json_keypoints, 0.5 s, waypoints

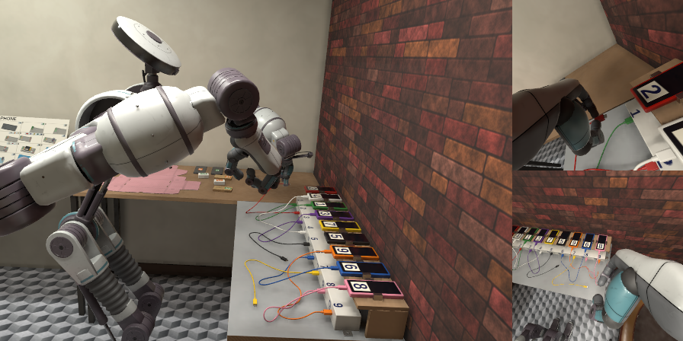R 449 -490 418, -34 49 -80, 90 -6 -42, 10, tips 24 37 133, 26 80 135, 9 55 93. L 649 389 130, 0 3 -100, 9 -100 -3, 0, tips 24 -45 133, 27 -72 136, 9 -56 79. Base. Camera 435 -1366 707, 4 96 -28, 100 -2 6
{"right": {"points": [490.2, -548.9, 514.3, 435.7, -488.9, 424.5, 462.8, -490.8, 411.8], "thumb": [24.1, 36.7, 133.3], "index": [26.0, 79.6, 135.4], "middle": [8.6, 54.7, 92.7]}, "left": {"points": [649.0, 385.4, 249.9, 649.5, 379.1, 129.7, 647.8, 399.0, 130.3], "thumb": [24.0, -45.2, 132.7], "index": [26.9, -71.8, 135.5], "middle": [8.7, -55.6, 78.9]}, "base": [0.0, 0.0, 0.000]}

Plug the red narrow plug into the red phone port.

{"right": {"points": [490.3, -549.2, 514.0, 435.7, -489.2, 424.3, 462.9, -491.0, 411.5], "thumb": [24.1, 36.0, 133.6], "index": [25.7, 80.1, 135.3], "middle": [8.6, 54.7, 92.9]}, "left": {"points": [692.8, 406.5, 228.6, 694.3, 400.9, 108.3, 692.1, 420.8, 109.1], "thumb": [27.4, -66.5, 120.1], "index": [31.9, -49.9, 121.6], "middle": [8.7, -55.6, 78.8]}, "base": [0.1, 0.0, 0.000]}
